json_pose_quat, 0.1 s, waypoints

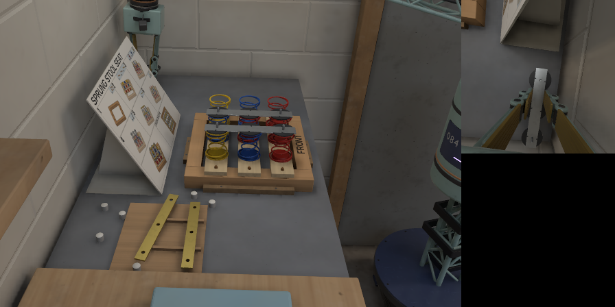R 998 -553 926, 6 -1 -100, 95 -32 6, 31. Base. Camera 1137 931 1575, -24 -80 -55, -96 28 2
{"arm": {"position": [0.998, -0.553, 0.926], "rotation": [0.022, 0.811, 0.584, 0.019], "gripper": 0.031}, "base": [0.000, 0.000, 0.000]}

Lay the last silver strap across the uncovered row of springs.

{"arm": {"position": [0.923, -0.503, 0.965], "rotation": [0.014, 0.897, 0.441, 0.015], "gripper": 0.000}}
